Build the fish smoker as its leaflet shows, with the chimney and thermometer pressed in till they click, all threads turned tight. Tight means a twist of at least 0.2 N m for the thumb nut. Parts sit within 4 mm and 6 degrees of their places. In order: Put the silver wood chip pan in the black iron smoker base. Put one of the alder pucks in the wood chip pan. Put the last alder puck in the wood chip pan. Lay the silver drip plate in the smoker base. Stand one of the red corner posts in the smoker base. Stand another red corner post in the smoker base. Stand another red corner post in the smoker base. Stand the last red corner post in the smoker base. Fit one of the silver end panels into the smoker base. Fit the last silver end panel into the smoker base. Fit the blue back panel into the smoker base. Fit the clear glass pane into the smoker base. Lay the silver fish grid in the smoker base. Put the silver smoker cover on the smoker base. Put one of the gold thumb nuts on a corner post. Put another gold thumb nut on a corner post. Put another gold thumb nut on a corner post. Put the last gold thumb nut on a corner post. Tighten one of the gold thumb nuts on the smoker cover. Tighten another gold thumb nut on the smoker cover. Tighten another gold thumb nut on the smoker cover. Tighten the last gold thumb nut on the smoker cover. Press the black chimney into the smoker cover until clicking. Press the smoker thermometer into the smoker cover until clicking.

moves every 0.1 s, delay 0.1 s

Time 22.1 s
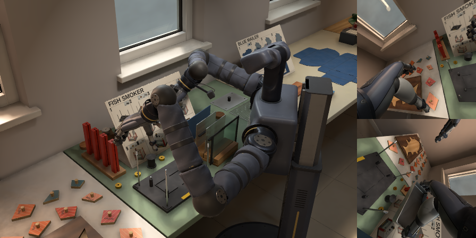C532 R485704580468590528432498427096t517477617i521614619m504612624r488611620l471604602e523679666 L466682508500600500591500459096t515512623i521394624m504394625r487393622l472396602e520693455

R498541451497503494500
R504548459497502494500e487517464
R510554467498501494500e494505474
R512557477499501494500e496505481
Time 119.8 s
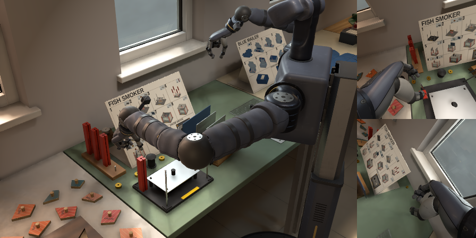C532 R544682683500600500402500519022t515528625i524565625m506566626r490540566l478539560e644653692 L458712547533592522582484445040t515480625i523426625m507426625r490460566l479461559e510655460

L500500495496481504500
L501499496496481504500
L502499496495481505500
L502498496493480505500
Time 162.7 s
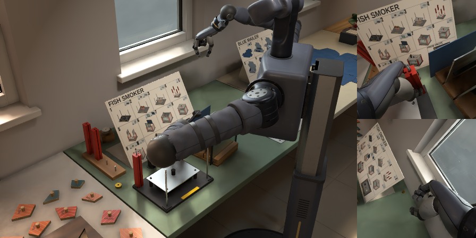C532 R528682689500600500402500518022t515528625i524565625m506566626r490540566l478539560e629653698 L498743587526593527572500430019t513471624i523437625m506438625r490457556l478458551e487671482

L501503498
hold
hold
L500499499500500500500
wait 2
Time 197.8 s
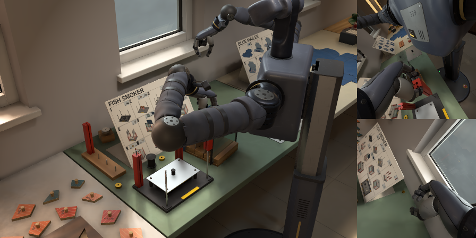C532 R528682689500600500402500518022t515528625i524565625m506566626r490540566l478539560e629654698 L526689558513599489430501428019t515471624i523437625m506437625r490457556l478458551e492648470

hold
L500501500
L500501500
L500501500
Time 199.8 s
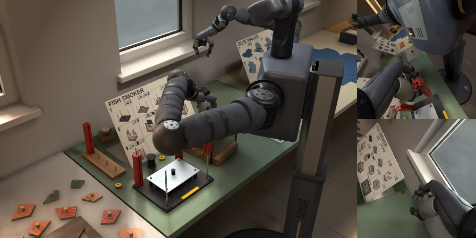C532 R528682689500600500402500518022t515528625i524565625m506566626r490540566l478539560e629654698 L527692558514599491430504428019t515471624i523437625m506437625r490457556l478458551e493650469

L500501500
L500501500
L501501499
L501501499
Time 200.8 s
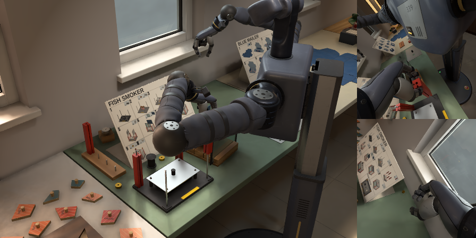C532 R528682689500600500402500518022t515528625i524565625m506566626r490540566l478539560e629654698 L527693558514599491430503428019t514471624i523437625m506437625r490457556l478458551e493651468

hold
L500500499
L500500499500500501500
L500499500500500500500
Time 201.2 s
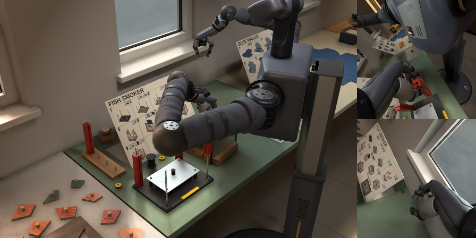C532 R528682689500600500402500518022t515528625i524565625m506566626r490540566l478539560e629654698 L527694558514599491430503428019t514471624i523437625m506437625r490457556l478458551e493651469

L501499500
hold
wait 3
L500500500
L499500501499500499500
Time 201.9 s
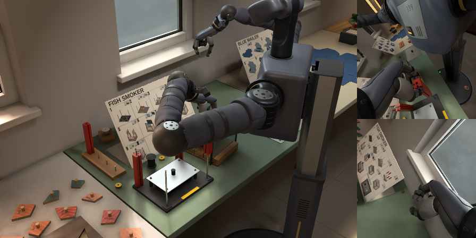C532 R528682689500600500402500518022t515528625i524565625m506566626r490540566l478539560e629654698 L527694558514599491430503428019t514471624i523437625m506437625r490457556l478458551e493651469

L499501501498500499500
L499501502498500499500
L499501502498500499500
L499500502498500499500
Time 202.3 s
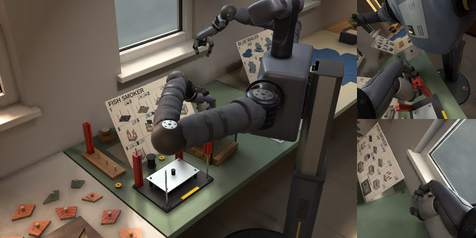C532 R528682689500600500402500518022t515528625i524565625m506566626r490540566l478539560e629654698 L526694558516598488430503428019t515471624i523437625m506437625r490457556l478458551e492651470

L500501501
L500504500
L500505500
L500505500
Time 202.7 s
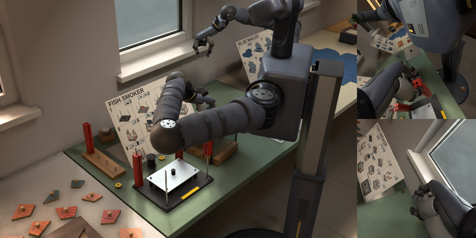C532 R528682689500600500402500518022t515528625i524565625m506566626r490540566l478539560e629654698 L526696559517598487430502428019t515471624i523437625m506437625r490457556l478458551e491652471

L500505500
L500505500
L500505500
L500505500
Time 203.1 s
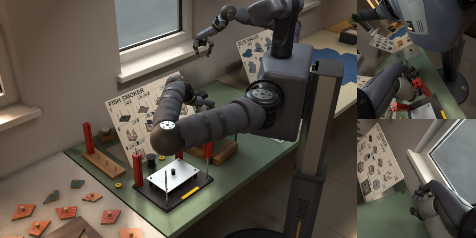C532 R528682689500600500402500518022t515528625i524565625m506566626r490540566l478539560e629654698 L526698559517598487430502428019t515471624i523437625m506437625r490457556l478458551e491653472

L500505500
L500505500
L500503500
hold
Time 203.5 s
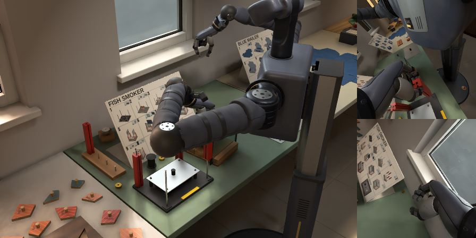C532 R528682689500600500402500518022t515528625i524565625m506566626r490540566l478539560e629654698 L526701559517598487430502428019t515471624i523437625m506437625r490457556l478458551e491654472

hold
L501508500
L501518500
L500525499
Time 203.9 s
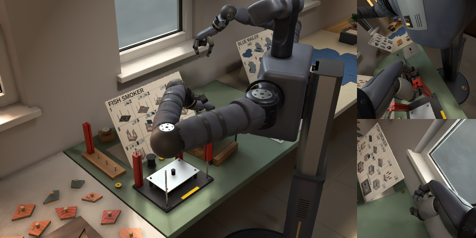C532 R528682689500600500402500518022t515528625i524565625m506566626r490540566l478539560e629654698 L526703559517598487430502428019t515471624i523437625m506437625r490457556l478458551e491655472

L500529499500499501500e500508502
Re500500500 L500533500500499502500
L500533500500500502500
L500528500t501483495i499509497
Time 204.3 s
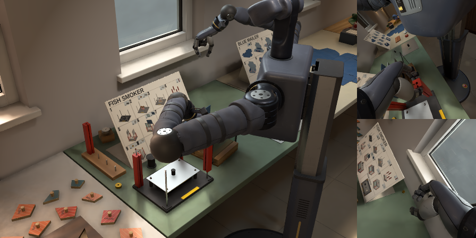C532 R528682689500600500402500518022t515528625i524565625m506566626r490540566l478539560e629654698 L526717559515598487431501428019t515471624i523437625m506437625r490457556l478458551e491659472

L501520499500500501500
L501509499
hold
hold
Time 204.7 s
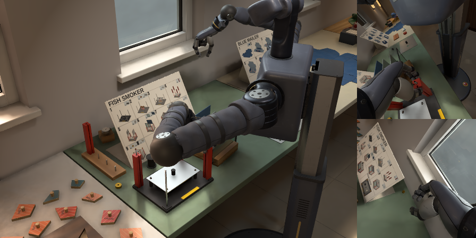C532 R528682689500600500402500518022t515528625i524565625m506566626r490540566l478539560e629654698 L526724559514598487431500428019t514471624i523438625m506437625r490457556l478458551e491663473

L500500500
L500502500
L499504500
L499504500500500499500
L500499500500500500500
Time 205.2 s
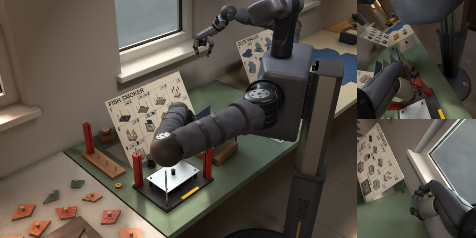C532 R528682689500600500402500518022t515528625i524565625m506566626r490540566l478539560e629654698 L526725559514598487431501428019t514471624i523438625m506437625r490457556l478458551e490663473

hold
Lt503483495
hold
hold
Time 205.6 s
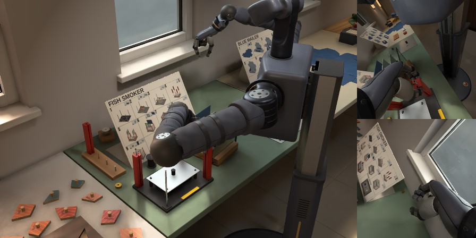C532 R528682689500600500402500518022t515528625i524565625m506566626r490540566l478539560e629654698 L526725559514598487431500428019t514471624i523438625m506437625r490457556l478458551e490663473

hold
L499497500
L499495500
hold
L500498499
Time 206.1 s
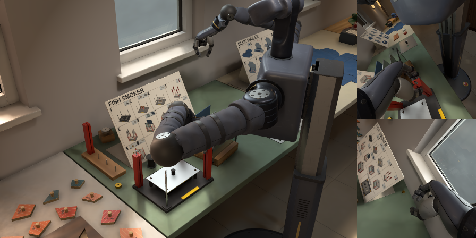C532 R528682689500600500402500518022t515528625i524565625m506566626r490540566l478539560e629654698 L526724559514598487431500428019t514471624i523438625m506437625r490457556l478458551e491663473

hold
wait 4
L500500499500500501500
L500500499500500502500
L500500499500500502500t504483495
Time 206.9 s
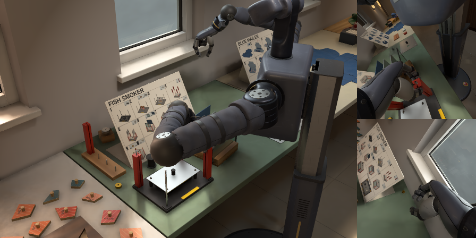C532 R528682689500600500402500518022t515528625i524565625m506566626r490540566l478539560e629654698 L526724559514598487431500428019t514471624i523438625m506437625r490457556l478458551e491663473

L500501499500500502500
L500502499500500502500
L500504499
L500505499
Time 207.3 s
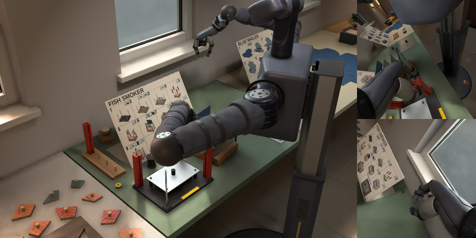C532 R528682689500600500402500518022t515528625i524565625m506566626r490540566l478539560e629654698 L526724559511599487431498428019t515471624i523437625m506437625r490457556l478458551e491663473

L500504499
L500499499
hold
hold
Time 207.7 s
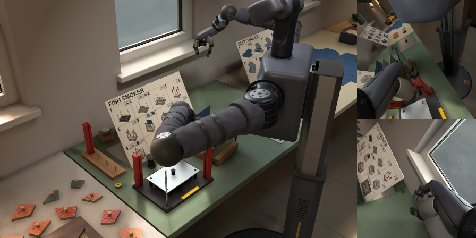C532 R528682689500600500402500518022t515528625i524565625m506566626r490540566l478539560e629654698 L526725559511599487431498428019t515471624i523437625m506437625r490457556l478458551e491663473

hold
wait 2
L499498499
L499495499
hold
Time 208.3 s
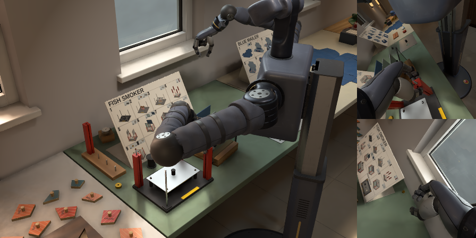C532 R528682689500600500402500518022t515528625i524565625m506566626r490540566l478539560e629654698 L526725559511599487431498428019t515471624i523437625m506437625r490457556l478458551e491663473

hold
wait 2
Lt502483495i499509497
hold
hold
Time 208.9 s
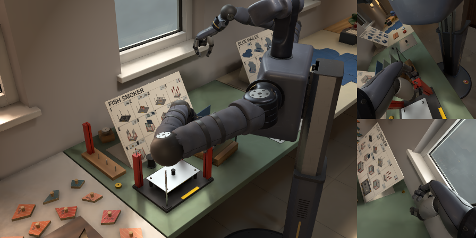C532 R528682689500600500402500518022t515528625i524565625m506566626r490540566l478539560e629654698 L526724559511599487431498428019t515471624i524437625m506437625r490457556l478458551e491663473

L500499500500500501500
L500499500500501502500
L500500500500502503500
L500500500500502503500
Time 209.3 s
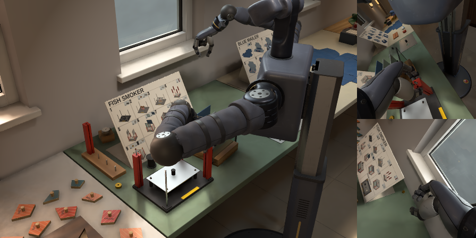C532 R528682689500600500402500518022t515528625i524565625m506566626r490540566l478539560e629654698 L526724559510599487430497428019t515471624i524437625m506437625r490457556l478458551e490662473

L500501500500501503500
L499503500
L499505499
L500504499500500499500
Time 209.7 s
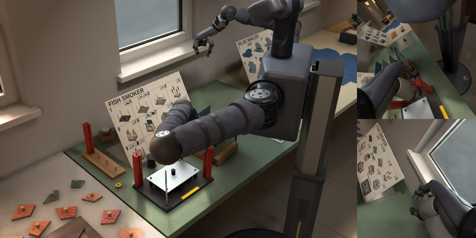C532 R528682689500600500402500518022t515528625i524565625m506566626r490540566l478539560e629654698 L526725559506599487429495430019t515471624i524437625m506437625r490457556l478458551e490662474

L499502499500500498500
L499501499500500497500
L499501500
L499501500500500499500
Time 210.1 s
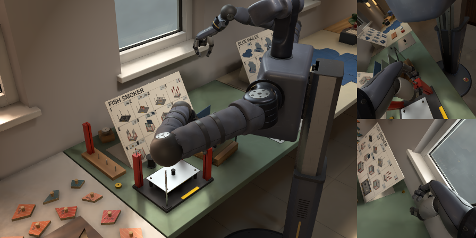C532 R528682689500600500402500518022t515528625i524565625m506566626r490540566l478539560e629654698 L526726559509599487429497430019t515471624i524437625m506437625r490457556l478458551e490664474

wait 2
L500501499t501490498i499505499m499504499
Lt500499500i500501500m500501500
Lt500501500i500499500m500499500
Lt500502500i500497500m500497500
Lt500503500i500496500m500496500
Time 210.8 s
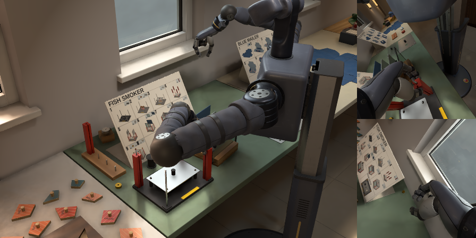C532 R528682689500600500402500518022t515528625i524565625m506566626r490540566l478539560e629654698 L526726559510599487429498430021t515472625i524436625m506436626r490457556l478458551e490664473

Lt500507500i500493500m500493500r500501502l500501501
Lt500506500i500494500r500502504l500501504
Lr501503505l500501503
Lr500501506l501501505
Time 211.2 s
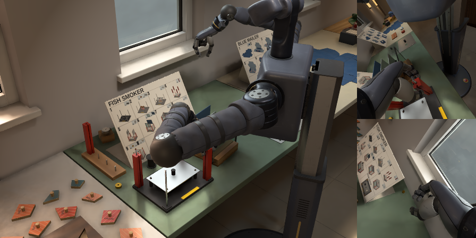C532 R528682689500600500402500518022t515528625i524565625m506566626r490540566l478539560e629654698 L526726559510599487429498430034t514478625i524430625m506429625r490458558l478459552e490664473

hold
Lt501500500r500500504l500500503
Ll500500502
Lr500500502
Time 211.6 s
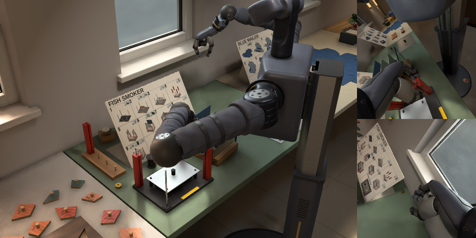C532 R528682689500600500402500518022t515528625i524565625m506566626r490540566l478539560e629654698 L526726559510599487429498430036t515479625i524428625m506428625r490460564l478460557e490664473

hold
L500498500r500500501l501500501
L500496500
L500492500
L500487500l500501501
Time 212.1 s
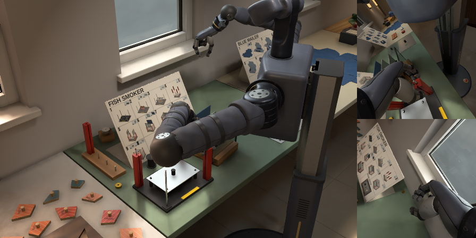C532 R528682689500600500402500518022t515528625i524565625m506566626r490540566l478539560e629654698 L526725559510599487429498430036t515479625i524428625m506428625r490460566l479460559e490664473

L500484500
L500483500
L501485500
hold
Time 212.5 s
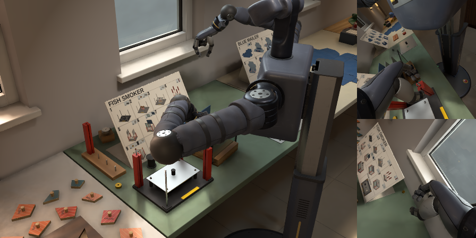C532 R528682689500600500402500518022t515528625i524565625m506566626r490540566l478539560e629654698 L526718559510599487429498430036t515479625i524428625m506428625r490460566l479461560e490661473

hold
hold
hold
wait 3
L497493500500499500500t500502500i500498500m500498500
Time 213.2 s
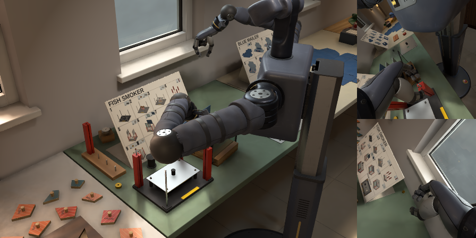C532 R528682689500600500402500518022t515528625i524565625m506566626r490540566l478539560e629654698 L526717559510599487429498430036t515479625i524428625m506428625r490460566l479461560e490660473

L493485501500498500500
L484483504500494500500i500498500e501488496
L473485507500489500500
L459490509501485501500
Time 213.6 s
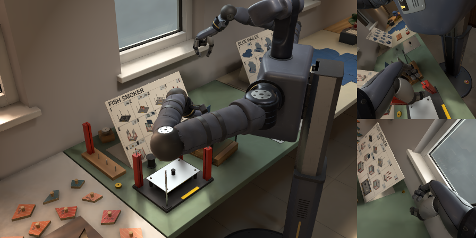C532 R528682689500600500402500518022t515528625i524565625m506566626r490540566l478539560e629654698 L521712560510599488434498425040t515481625i524426625m506426625r490460566l479461560e491657472

L449494511502481502500
L443498513501479502500
L441499513501478503500e498496503
L441500514501478503500e497495504
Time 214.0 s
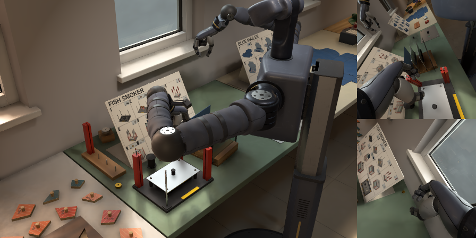C532 R528682689500600500402500518022t515528625i524565625m506566626r490540566l478539560e629654698 L498709565511599493458498409040t515481625i524426625m506426625r490460566l479461560e492657470

L440500514501478504500e495496508
L440500513501479504500e493498512
L440498513500479504500e492497514
L441497514500479504500e491496517
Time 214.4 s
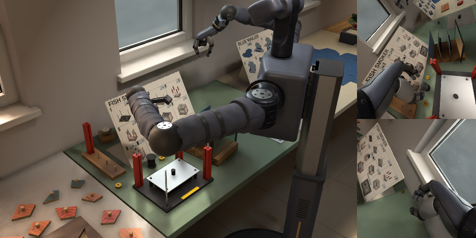C532 R528682689500600500402500518022t515528625i524565625m506566626r490540566l478539560e629653698 L472709571509600497489498401040t515481625i524426625m506426625r490460566l479461560e490655474

L441496514500479505500e490494521
L441497515499479505500e489493525
L441497517499479505500e488495530
L441498519499480506500e488494535
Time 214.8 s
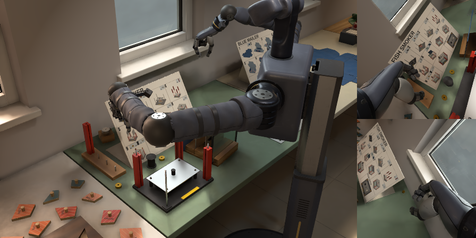C532 R528682689500600500402500518022t515528625i524565625m506566626r490540566l478539560e629654698 L446708577504600498521497402040t515481625i524426625m506426625r490460566l479461560e485653483

L443501521498480506500
L446503526498480507500
L450507530497482507500
L456511531497484507500
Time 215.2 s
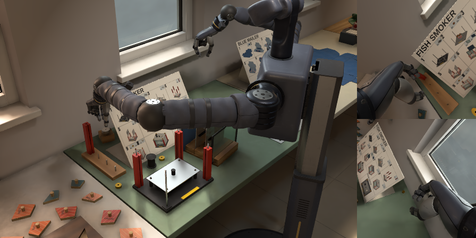C532 R528682689500600500402500518022t515528625i524565625m506566626r490540566l478539560e629654698 L421708586497600496549498413040t515481625i524426625m506426625r490460566l479461560e480652500

L462512531497485507500e500505557
L470512528498488507500e502506554
L477511524498491506500
L484508518498494504500
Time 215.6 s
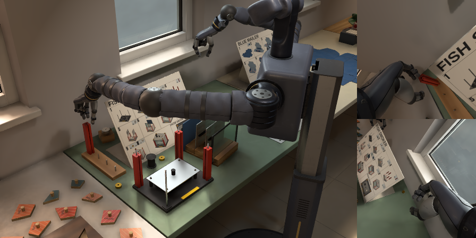C532 R528682689500600500402500518022t515528625i524565625m506566626r490540566l478539560e629653698 L405713598491599491566499425040t515481625i524426625m506426625r490460566l479461560e480654525

L490505512499496503500
L495503507
hold
L500500500
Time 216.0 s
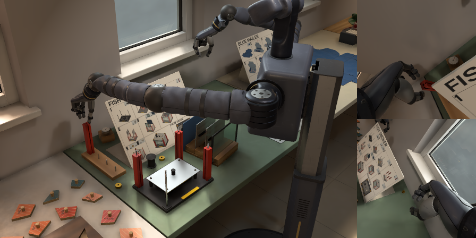C532 R528682689500600500402500518022t515528625i524565625m506566626r490540566l478539560e629653698 L401715603488599489570500428040t515481625i524426625m506426625r490460566l479461560e482658537

hold
hold
hold
L500506501499500501500t500497500i500501500m500501500
L500513501t500491499i499504500m500504499r500500499l500500499
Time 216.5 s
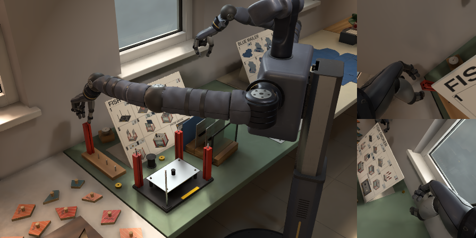C532 R528682689500600500402500518022t515528625i524565625m506566626r490540566l478539560e629653698 L401715603488599489570500428040t515481625i524426625m506426625r490460566l479461560e482658537

L500516501t500497500i500502500m500502500r500500499
L500515500t500492498i500505499m500505499r500500498l500500498
L500514500t500502500i500501500m500501500r500500501l501500500
L500513500r500500501
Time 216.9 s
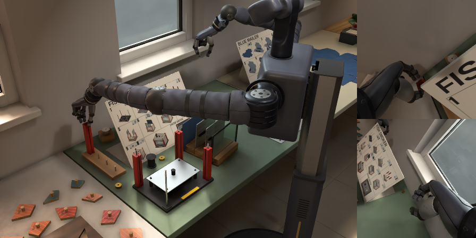C532 R528682689500600500402500518022t515528625i524565625m506566626r490540566l478539560e629653698 L401721603487598488570500428031t515475624i524429625m506429625r490460565l478461559e483661539

L500507500
Ll500500501
hold
hold
Lt500496500i500505500m500504500
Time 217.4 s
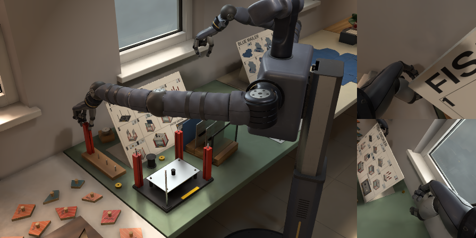C532 R528682689500600500402500518022t515528625i524565625m506566626r490540566l478539560e629653698 L401725603487598488570500428032t515477624i523429625m506430625r490460566l479461560e483664540

hold
Lt500496500i500505500m500504500
Lt500497500i500505500m500504500
Lt500497500i500505500m500504500
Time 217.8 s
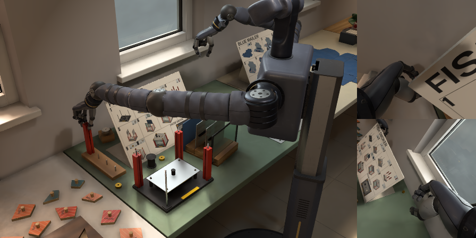C532 R528682689500600500402500518022t515528625i524565625m506566626r490540566l478539560e629653698 L401725603487598488570500428024t515473624i523435626m506434625r490460566l479461560e483664540

Lt500499500i500503500m500504500
Lt500501500i500500499m500502500
Lt500494499i500504499m500502499r500500499l500500499
Lt501486497i499507498m500504498r500500497l500500497
Lt501481495i499509498m500506497l501500497
